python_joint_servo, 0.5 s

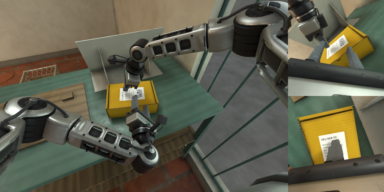R joints 94 19 -114 79 101 -47 -31, 529 -18 921, 16 33 -93, 99 -8 14, 0. L joints 66 0 -121 104 -19 -105 59, 417 -65 939, 98 -13 -13, -18 -55 -81, 59. Torso joints 458. Base. Head -12 49. Camera 116 -15 1329, 65 -14 -75, -21 -98 0
right.servo_j([1.632, 0.335, -1.996, 1.384, 1.765, -0.813, -0.540])
right.gripper.move(0.000)
left.servo_j([1.148, 0.001, -2.110, 1.810, -0.325, -1.835, 1.031])
left.gripper.move(0.059)
torso.move(0.458)
base.move(0.000, 0.000, 0.000)
head.move(-0.208, 0.849)

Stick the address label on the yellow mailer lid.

right.servo_j([1.598, 0.368, -2.020, 1.385, 1.757, -0.775, -0.576])
left.servo_j([1.218, 0.033, -2.003, 1.943, -0.279, -1.876, 0.922])
left.gripper.move(0.070)
